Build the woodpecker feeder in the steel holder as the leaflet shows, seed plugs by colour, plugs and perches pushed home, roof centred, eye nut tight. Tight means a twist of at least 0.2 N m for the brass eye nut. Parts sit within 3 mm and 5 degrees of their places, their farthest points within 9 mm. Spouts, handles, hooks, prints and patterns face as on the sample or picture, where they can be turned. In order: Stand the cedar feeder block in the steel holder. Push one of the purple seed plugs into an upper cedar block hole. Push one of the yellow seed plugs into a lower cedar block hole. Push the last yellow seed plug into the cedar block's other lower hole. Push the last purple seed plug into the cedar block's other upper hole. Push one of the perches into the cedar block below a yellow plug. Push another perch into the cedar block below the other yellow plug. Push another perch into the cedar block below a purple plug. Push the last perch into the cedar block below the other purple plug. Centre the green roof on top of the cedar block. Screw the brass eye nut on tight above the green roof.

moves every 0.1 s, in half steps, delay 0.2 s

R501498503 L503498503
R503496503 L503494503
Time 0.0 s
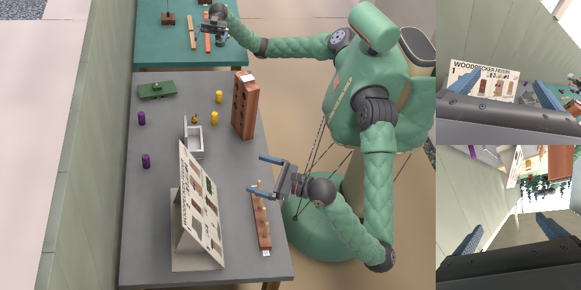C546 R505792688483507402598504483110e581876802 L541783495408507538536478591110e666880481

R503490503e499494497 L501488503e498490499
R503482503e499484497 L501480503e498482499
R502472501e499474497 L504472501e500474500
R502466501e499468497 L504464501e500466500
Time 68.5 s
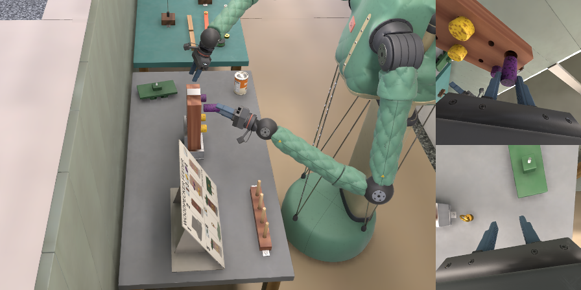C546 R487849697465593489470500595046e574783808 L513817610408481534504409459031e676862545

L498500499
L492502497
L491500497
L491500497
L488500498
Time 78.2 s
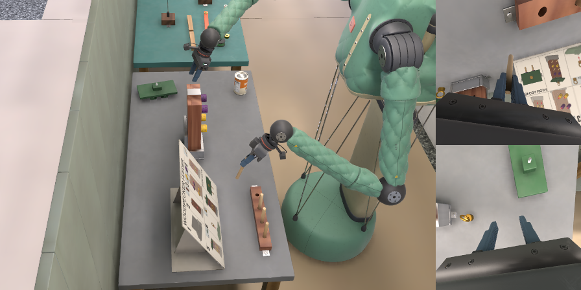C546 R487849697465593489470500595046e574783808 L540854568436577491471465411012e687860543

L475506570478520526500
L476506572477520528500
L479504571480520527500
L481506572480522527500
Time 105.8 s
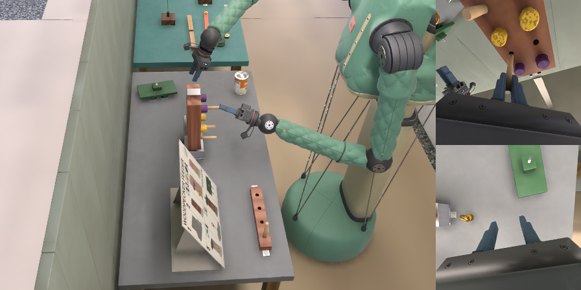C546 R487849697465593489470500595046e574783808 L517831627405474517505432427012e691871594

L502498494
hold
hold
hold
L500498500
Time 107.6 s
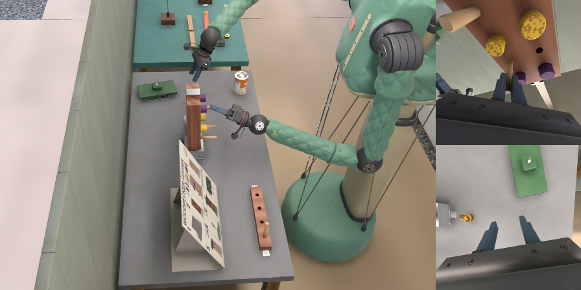C546 R487849697465593489470500595046e574783808 L507831626406472518506432427012e680872594

L474498495
L474498495
hold
hold
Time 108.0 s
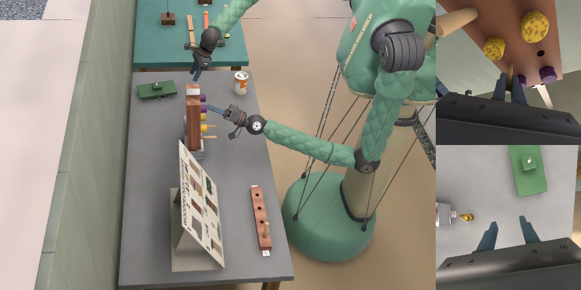C546 R487848697465593489470500595046e574783808 L505831626406472518506432427012e677872593

hold
L489498496
L501498498500500500516
L505498498
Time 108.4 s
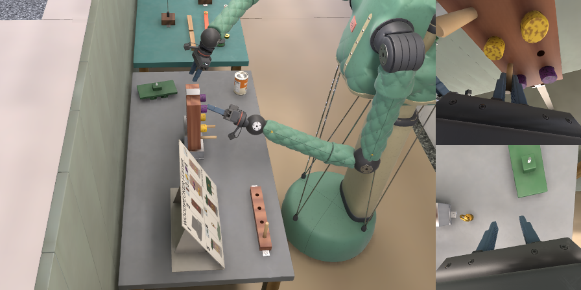C546 R487849697465593489470500595046e573783808 L505831626406472518506432427012e677872593

hold
hold
hold
hold
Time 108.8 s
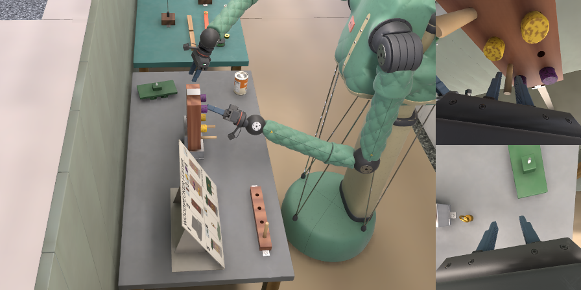C546 R486849697465593489470500595046e573783808 L504831626406472518506432427028e677872593

hold
hold
hold
hold
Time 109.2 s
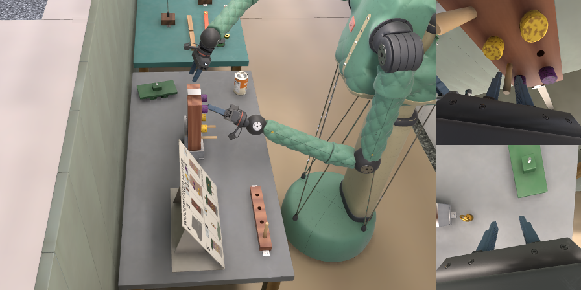C546 R487849697465593489470500595046e574783808 L505831626406472518506432427028e678872593

L503498499
L504498499
hold
L503498499
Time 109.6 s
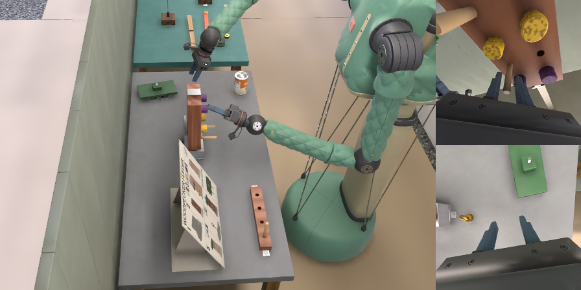C546 R487849697465593489470500595046e574783808 L505831626406472518506432427028e678872593

hold
L507498498
L531502496
L556506490501498498500
L573510469505496493500
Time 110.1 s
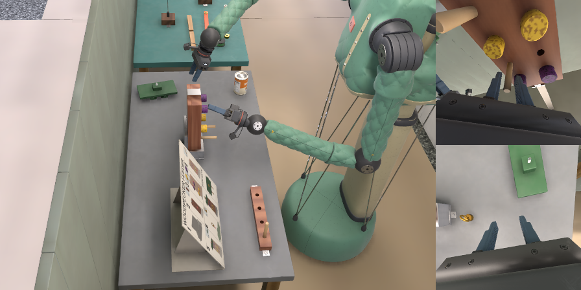C546 R487849697465593489470500595046e574783808 L506831626406472518506432427028e678872593

L572510441511492487500
L552508413516486480500
L529506394517482476504
L514502388519482475500
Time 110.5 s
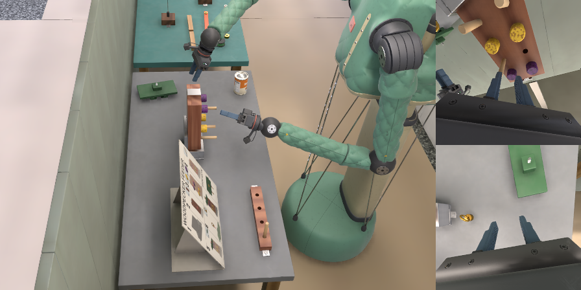C546 R487849697465593489470500595046e574783808 L520833617403479512504436423028e693871591

L512502388520482473500
L512502390520482473500
L514500388520482473500
L515500386521482471500e490484420
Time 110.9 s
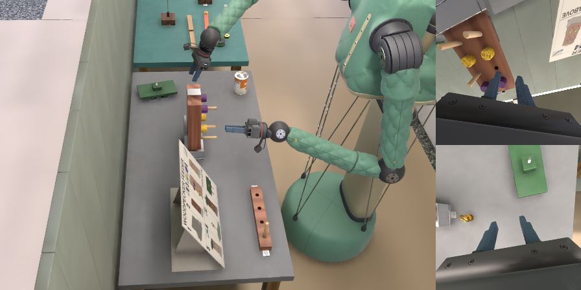C546 R487849697465593489470500595046e574783808 L524834594400497498503446416032e698868577

L515502393520482473500e489484424
L517500392520482473500e488484432
L522500389518482473500
L525502394518482473500
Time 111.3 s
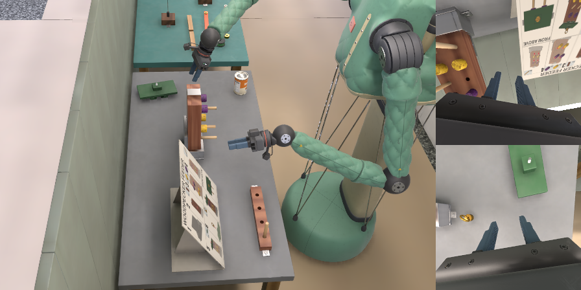C546 R487849697465593489470500595046e574783808 L526834570403519486505459409032e698865561

L529502396520482473500
L532502397520482473500
L534502398518482473500
L537504401518482473500
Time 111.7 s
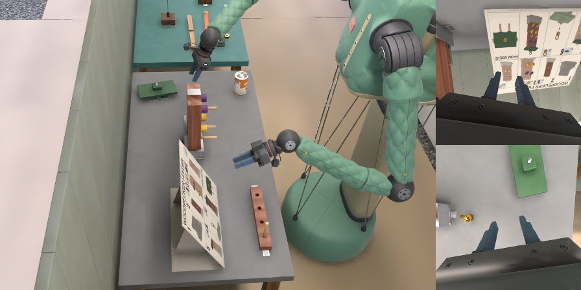C546 R487849697465593489470500595046e574783808 L532835547411540479510472405032e697861547

L544504399519482471500
L548506407520482473500
L552508408520482473500
L554512413519482471500
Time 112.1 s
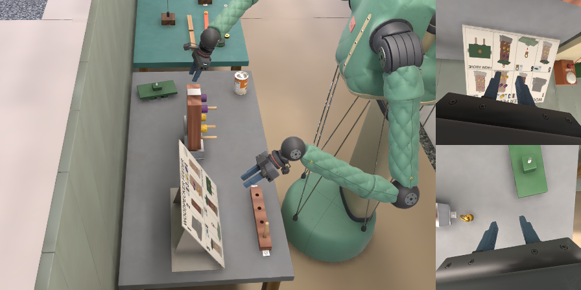C546 R487849697465593489470500595046e574783808 L540836526425561475518482403032e696855535

L557514416519482471500
L558520427518482473500
L559526436518482473500
L550532450518482473500
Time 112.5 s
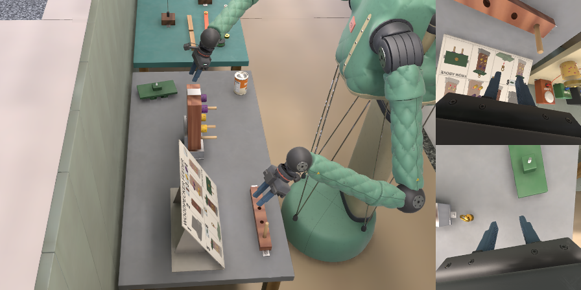C546 R487849697465593489470500595046e574783808 L552839507442578477528492404032e697850527

L539538463518484474500
L523536478514486479500
L512528489510490484500
L505514498505494491500
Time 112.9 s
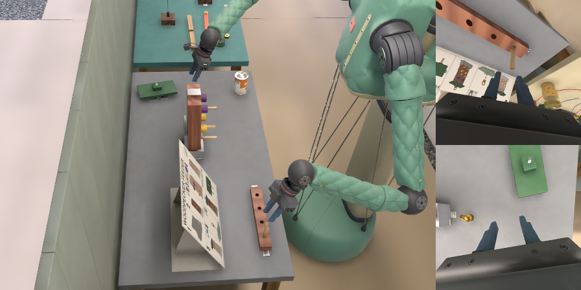C546 R487849697465593489470500595046e574783808 L561847497461590482538499408032e697848523

L504504501
hold
hold
hold
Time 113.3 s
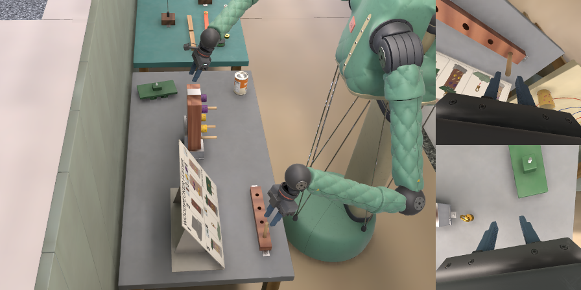C546 R487849697465593489470500595046e574783808 L562850497467593484542500409032e695848523

hold
L499498502
hold
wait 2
L498516499
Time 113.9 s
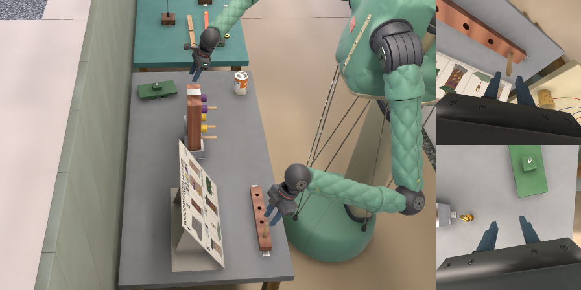C546 R487849697465593489470500595046e574783808 L562850497466593484542500409032e695848523

L492536497502500501500
L491546497
L491544495
L495534496
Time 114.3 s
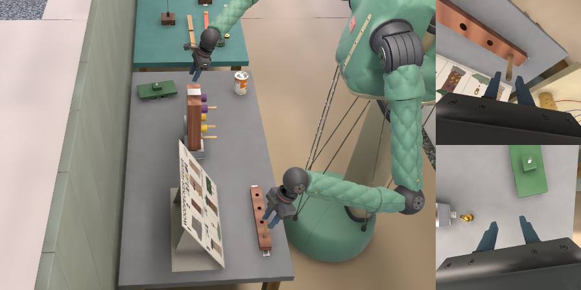C546 R487849697465593489470500595046e574783808 L560855496466593485542500409032e695849524

L496522499
hold
L502500501
L502498501500500500468
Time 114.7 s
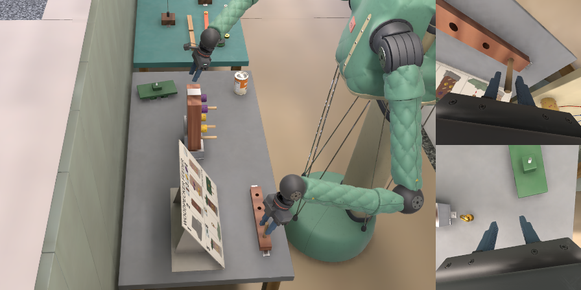C546 R487849697465593489470500595046e574783808 L559862496466593485542500409032e695850526

hold
hold
hold
hold
hold
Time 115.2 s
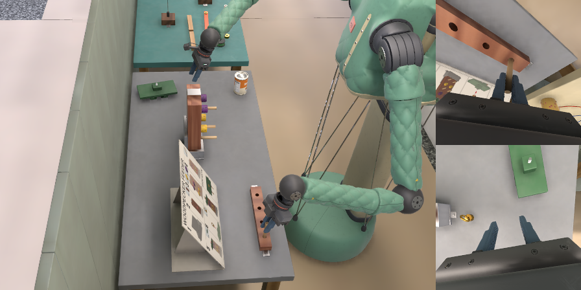C546 R487849697465593489470500595046e574783808 L559862496466593485542500409012e695850526

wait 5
L504498501
hold
hold
hold
L502482501
L502468501
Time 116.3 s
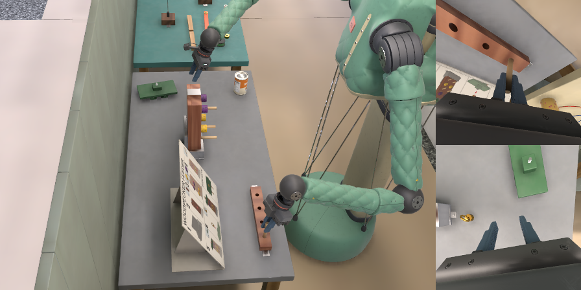C546 R487849697465593489470500595046e574783808 L559862496466593485542500409012e695850526

L502464501
L499470502499500502500
L495474507495504509500
L493478514490508516500
